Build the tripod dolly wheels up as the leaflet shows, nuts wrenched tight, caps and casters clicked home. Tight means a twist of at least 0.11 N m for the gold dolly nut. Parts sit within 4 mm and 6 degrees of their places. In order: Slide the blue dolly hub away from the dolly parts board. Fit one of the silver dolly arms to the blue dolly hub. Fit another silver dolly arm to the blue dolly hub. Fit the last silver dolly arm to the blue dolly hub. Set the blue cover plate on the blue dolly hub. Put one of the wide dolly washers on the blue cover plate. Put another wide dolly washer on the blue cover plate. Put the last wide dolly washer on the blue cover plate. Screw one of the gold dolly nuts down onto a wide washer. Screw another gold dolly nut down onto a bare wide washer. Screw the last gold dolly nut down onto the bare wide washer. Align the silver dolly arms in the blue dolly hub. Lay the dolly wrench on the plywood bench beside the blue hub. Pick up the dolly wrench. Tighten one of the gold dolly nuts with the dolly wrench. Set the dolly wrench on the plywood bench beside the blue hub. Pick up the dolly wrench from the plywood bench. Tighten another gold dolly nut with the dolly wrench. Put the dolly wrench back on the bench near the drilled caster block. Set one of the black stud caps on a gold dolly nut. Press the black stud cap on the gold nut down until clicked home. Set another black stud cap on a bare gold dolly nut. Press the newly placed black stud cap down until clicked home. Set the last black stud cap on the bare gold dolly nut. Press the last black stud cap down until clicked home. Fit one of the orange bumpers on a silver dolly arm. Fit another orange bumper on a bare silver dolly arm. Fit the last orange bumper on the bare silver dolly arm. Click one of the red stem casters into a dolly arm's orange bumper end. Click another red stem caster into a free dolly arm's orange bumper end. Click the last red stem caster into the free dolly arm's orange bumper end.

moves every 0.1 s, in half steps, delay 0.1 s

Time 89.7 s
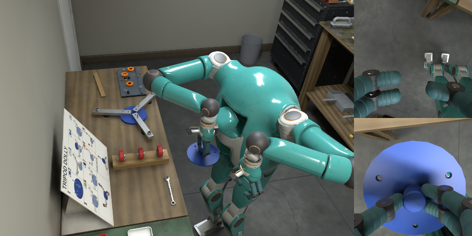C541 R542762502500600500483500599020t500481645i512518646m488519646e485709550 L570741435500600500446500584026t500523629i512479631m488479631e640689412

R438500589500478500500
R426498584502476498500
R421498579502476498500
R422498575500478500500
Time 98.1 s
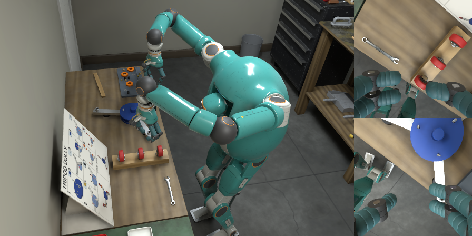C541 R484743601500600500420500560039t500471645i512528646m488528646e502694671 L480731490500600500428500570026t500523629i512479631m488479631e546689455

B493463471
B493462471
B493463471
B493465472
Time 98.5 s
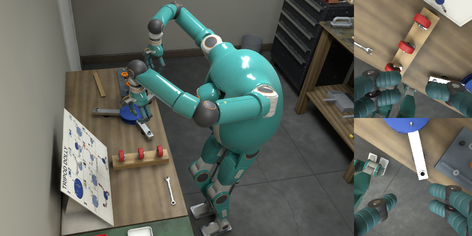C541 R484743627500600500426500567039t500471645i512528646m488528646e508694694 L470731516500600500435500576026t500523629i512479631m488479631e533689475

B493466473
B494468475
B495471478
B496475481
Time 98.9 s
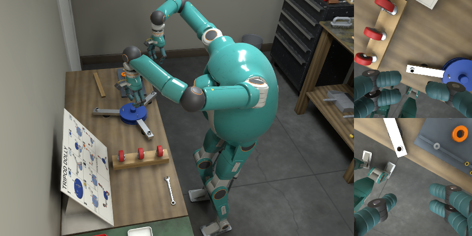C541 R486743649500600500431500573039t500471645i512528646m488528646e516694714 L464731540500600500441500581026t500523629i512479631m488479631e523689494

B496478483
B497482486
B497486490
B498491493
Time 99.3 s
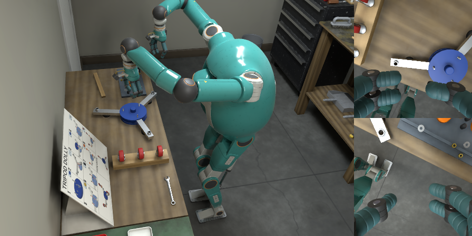C541 R488743663500600500435500576039t500471645i512528646m488528646e521694728 L461731555500600500445500583026t500523629i512479631m488479631e517689508

hold
B500498498
B501495496
B502490492
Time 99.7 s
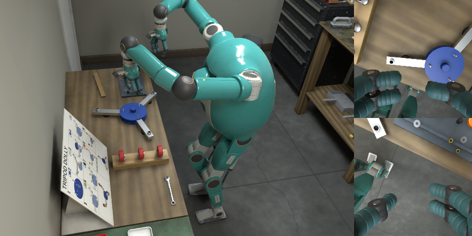C541 R489743665500600500436500577039t500471645i512528646m488528646e523694731 L460731557500600500446499584026t500523629i512479631m488479631e515689511

B503485489
B503480485
B504476482
B504473479
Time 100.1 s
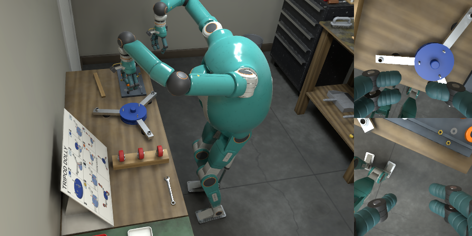C541 R488743675500600500439500579039t500471645i512528646m488528646e525694738 L456731569500600500449499586026t500523629i512479631m488479631e510689518

B505470477
B505467475
B506465473
B506464472
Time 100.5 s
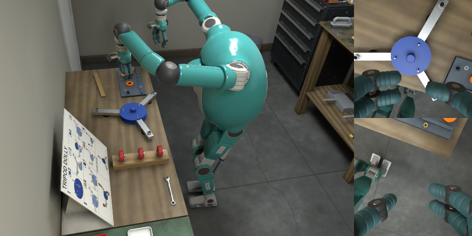C541 R489743694500600500445500583039t500471645i512528646m488528646e529694754 L449731590500600500455500589026t500523629i512479631m488479631e500689536

B506463470
B505462470
B505462470
B506463471
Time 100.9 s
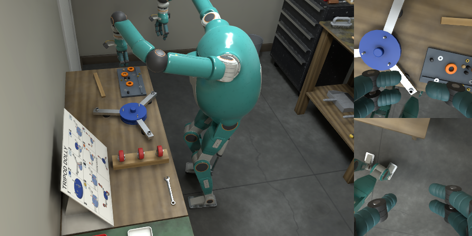C541 R491743717500600500452500588039t500471645i512528646m488528646e537694773 L442731617500600500463500593026t500523629i512479631m488479631e489689558

B506464473
B505466474
B505469476
B504473479
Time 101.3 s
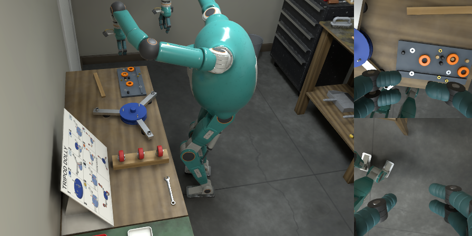C541 R496743739500600500460500591039t500471645i512528646m488528646e546694791 L438731643500600500471500596026t500523629i512479631m488479631e480689581

B504477482
B503480484
B503484487
B502489491
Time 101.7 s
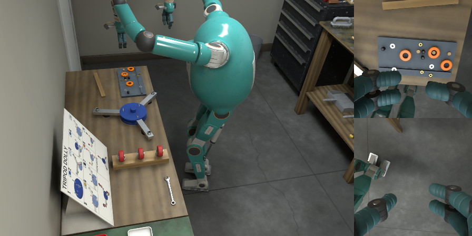C541 R499743752500600500464500593039t500471645i512528646m488528646e553694802 L437731660500600500476500597026t500523629i512479631m488479631e475689597

B501493495
hold
hold
hold
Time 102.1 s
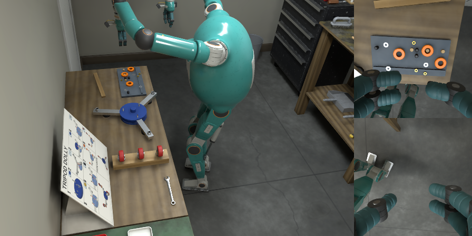C541 R501743756500600500466500594039t500471645i512528646m488528646e555694806 L437731664500600500478500597026t500523629i512479631m488479631e473689602

hold
hold
hold
E511500
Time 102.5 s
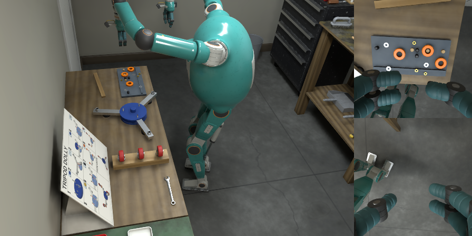C541 R501743756500600500466500594039t500471645i512528646m488528646e555694806 L437731664500600500478500597026t500523629i512479631m488479631e473689601

E536500
E570500
E602500
E625500
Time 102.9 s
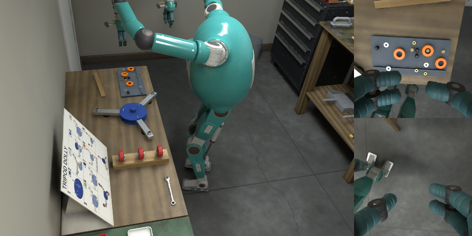C541 R501743756500600500466500594039t500471645i512528646m488528646e555694806 L437731664500600500478500597026t500523629i512479631m488479631e473689602

E633500
E626500
E603500
E568500
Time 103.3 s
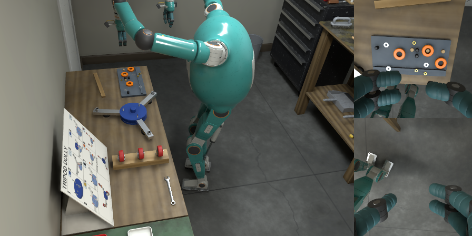C541 R501743756500600500466500594039t500471645i512528646m488528646e555694806 L437731664500600500478500597026t500523629i512479631m488479631e473689602

hold
hold
hold
hold
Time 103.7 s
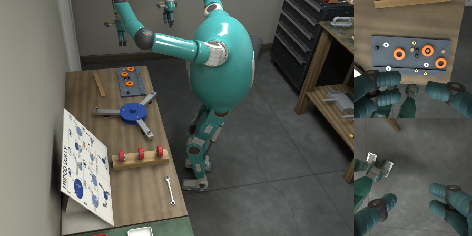C541 R501743756500600500466500594039t500471645i512528646m488528646e555694806 L437731664500600500478500597026t500523629i512479631m488479631e473689602

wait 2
L507514494
L516532489
L525556483500498500500
L534572478
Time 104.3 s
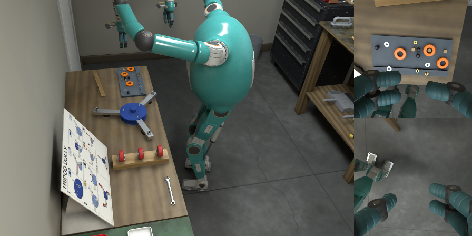C541 R501743756500600500466500594039t500471645i512528646m488528646e555694806 L439734663500600500478500597026t500523629i512479631m488479631e473691599

L538584473
L542588470500498500500
L543590471
L543590471501498498500
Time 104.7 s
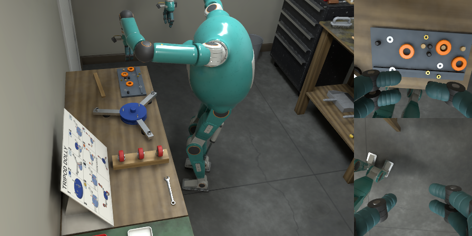C541 R501743756500600500466500594039t500471645i512528646m488528646e555694806 L447751658499600500476500597026t500523629i512479631m488479631e474699589

L543592471501498498500
L542590470500498500500
L540584474500498500500
L535578476
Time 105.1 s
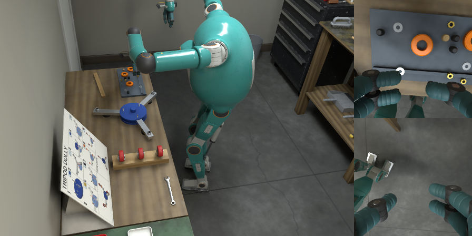C541 R501743756500600500466500594039t500471645i512528646m488528646e555694806 L456771651500600500475500597026t500523629i512479631m488479631e476709580

L525560483500498500500
L516540488
L509518495
hold
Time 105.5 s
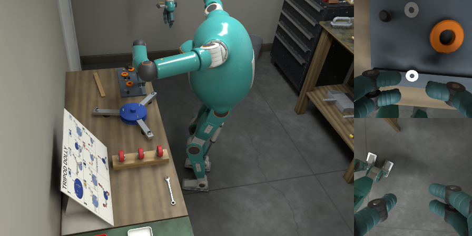C541 R501743756500600500466500594039t500471645i512528646m488528646e555694806 L462784648500600500474500597026t500523629i512479631m488479631e478715576

L500500500
hold
hold
L500504500
L500510500
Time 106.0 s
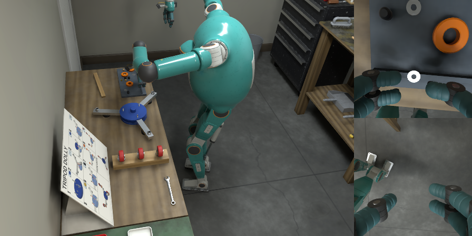C541 R501743756500600500466500594039t500471645i512528646m488528646e555694806 L462785647500600500474500596026t500523629i512479631m488479631e478716576

L500512500499500497500
L498512499
L500512500
L500512500
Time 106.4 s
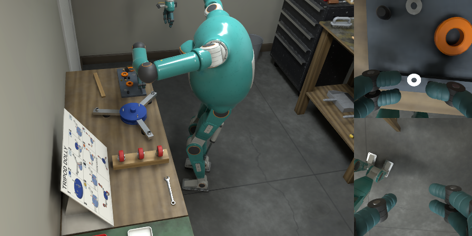C541 R501743756500600500466500594039t500471645i512528646m488528646e555694806 L462787647501600500474501596026t500523629i512479631m488479631e478717576

L500510500
L500512500
L499512502
L499512502
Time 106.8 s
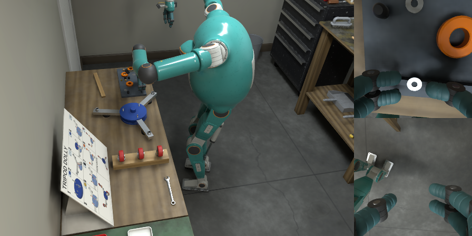C541 R501743756500600500466500594039t500471645i512528646m488528646e555694806 L462790647501600500474501596026t500522629i512479631m488479631e478718576

L500500500
hold
Lt500501502
hold
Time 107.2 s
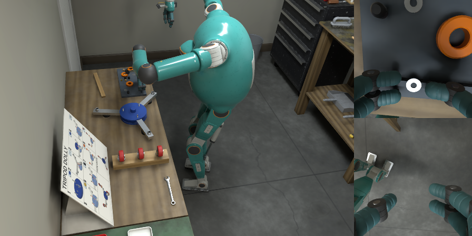C541 R501743756500600500466500594039t500471645i512528646m488528646e555694806 L462790647501600500474500597026t500522629i512479631m488479631e478719576

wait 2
Lt500497500i500503500m500503500
Lt500490500i500510500m500510500
Lt500498499i500501499m500501499
Lt500498499i500502499m500502499
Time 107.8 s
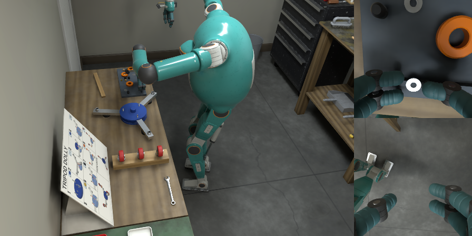C541 R501743756500600500466500594039t500471645i512528646m488528646e555694806 L462790647501600500474500596016t500517629i512484631m488484631e478719576

Lt500498499i500501499m500501499
Lt500497499
L500498500
Li500502500m500502500
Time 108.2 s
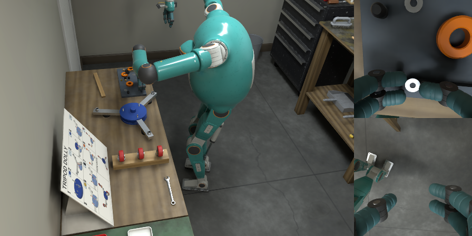C541 R501743756500600500466500594039t500471645i512528646m488528646e555694806 L462790647501600500474500596013t500515628i512485630m488485630e478719576

Lt500500501i500501501m500501501
Lt500502501i500499501m500499501
Lt500499500i500501500m500501500
Lt500501500i500500501m500500501
Lt500498500i500502500m500502500
Lt500497499i500502499m500502499
Lt500498501i500502500m500502500
Lt500500501i500501500m500501500
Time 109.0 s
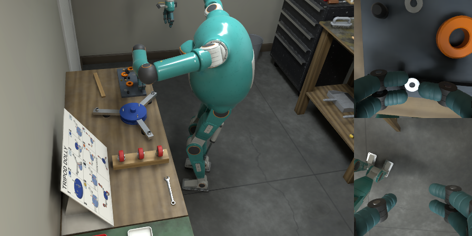C541 R501743756500600500466500594039t500471645i512528646m488528646e555694806 L462790647501600500474500596010t500514628i512487630m488487630e478719576

Lt500499499i500502499m500502499
L500502500t500501500i500501500m500501500
Lt500498499i500502499m500502499
L500502500
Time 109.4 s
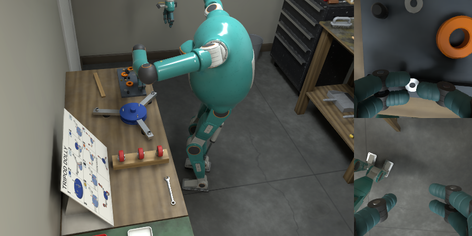C541 R501743756500600500466500594039t500471645i512528646m488528646e555694806 L462790647501600500474500596007t500513628i512489630m488489630e478719576

hold
Lt500498500i500501500m500501500
Lt500499500
Lt500500501m500500501
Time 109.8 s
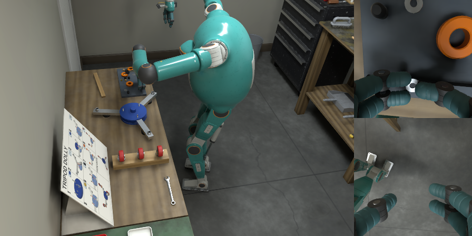C541 R501743756500600500466500594039t500471645i512528646m488528646e555694806 L462790647501600500474500596003t500510628i512490629m488490629e478719576

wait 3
Li500501500
Lm500501500
Lt500499500
hold
hold
L500494500t500500501m500499501
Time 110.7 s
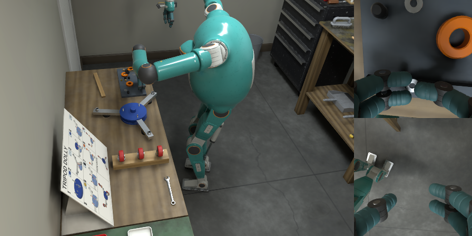C541 R501743756500600500466500594039t500471645i512528646m488528646e555694806 L462790647501600500474500596002t500510628i512491630m488491629e478719576

L500486500t500501501
L500474500t500502501i500499501m500498501
L500472500
L500482500
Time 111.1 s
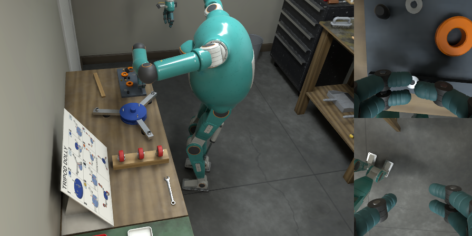C541 R501743756500600500466500594039t500471645i512528646m488528646e555694806 L462787647501600500474500597003t500510629i512491630m488491630e478717576

hold
Li500499500
Lt500506500i500494500m500494500
L500500500t500511501i500489500m500489500
hold
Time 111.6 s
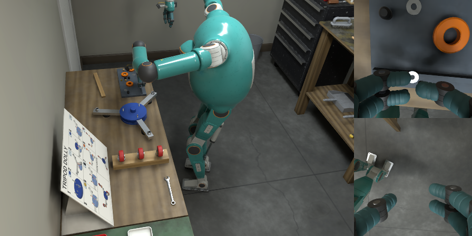C541 R501743756500600500466500594039t500471645i512528646m488528646e555694806 L462785647501600500474500596007t500513629i512489631m488489630e478716576

Lt500506500
hold
hold
hold
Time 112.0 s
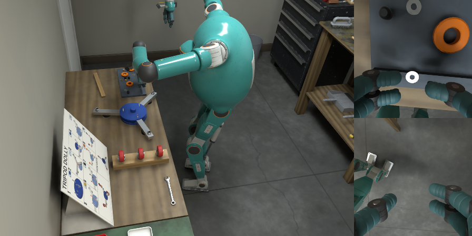C541 R501743756500600500466500594039t500471645i512528646m488528646e555694806 L462785647501600500474500596026t500522629i512479631m488479630e478716576

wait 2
L500498500
hold
L498498499501500503500
hold
L500500500500500500500
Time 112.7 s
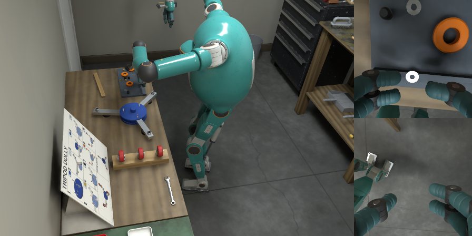C541 R501743756500600500466500594039t500471645i512528646m488528646e555694806 L462784647500600500474500597027t500522629i512479631m488479630e478716576

hold
hold
L503506499
L503510499
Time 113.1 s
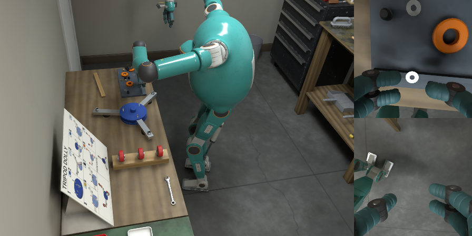C541 R501743756500600500466500594039t500471645i512528646m488528646e555694806 L462784647500600500474500596027t500522629i512479631m488479630e478716576

L503512497
L503512497
L503512499
L500512500
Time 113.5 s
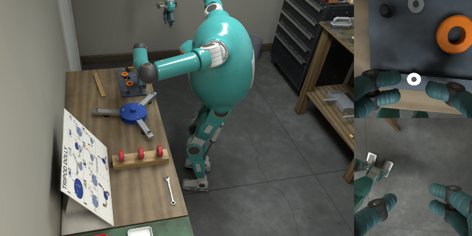C541 R501743756500600500466500594039t500471645i512528646m488528646e555694806 L463787647500600500474500596027t500522629i512479631m488479630e478717575

L500512500
L500512500
L500510500
L500510500
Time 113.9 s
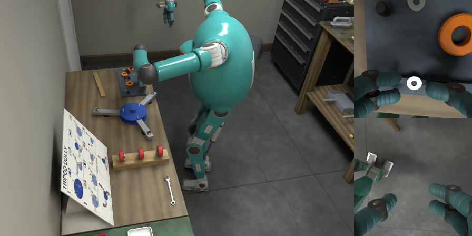C541 R501743756500600500466500594039t500471645i512528646m488528646e555694806 L463790647500600500474500597027t500522629i512479631m488479630e478719576

L499510502
L500500500
Lt500500501
Lt500500501
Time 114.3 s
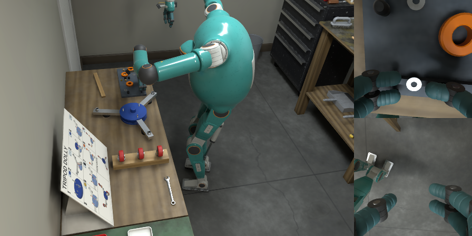C541 R501743756500600500466500594039t500471645i512528646m488528646e555694806 L463790647500600500474500597026t500522629i512479630m488479630e478719576

hold
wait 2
Lt500493500i500506500m500507500
L498500499t500499500i500501500m500501500
Lt500498499i500502499m500502499
